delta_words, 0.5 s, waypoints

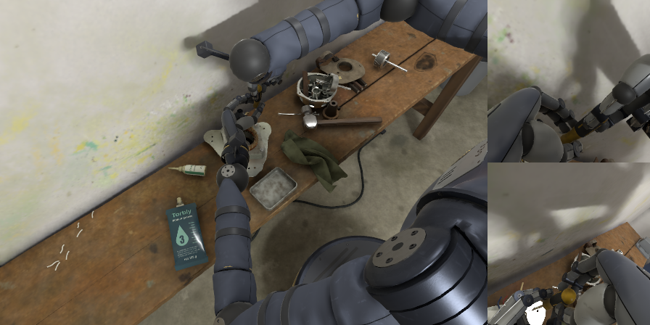R 16 590 573, -4 100 5, 39 -3 92, 14, tips 15 31 124, 24 60 126, 6 59 125, -10 43 56, -22 42 51. L 10 634 572, 67 7 74, 74 7 -67, 14, tips 15 -32 125, 23 -61 125, 6 -61 125, -10 -40 62, -21 -40 56. Base. Camera 783, -3 85 53, 100 3 0

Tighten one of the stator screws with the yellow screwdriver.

R right 0 open 3t500498500i500502500m500502500r500500500l500500500 L left 1 tipaway 0 close 14t501487496i499504499m499505498r500499495l500499496 B500500500
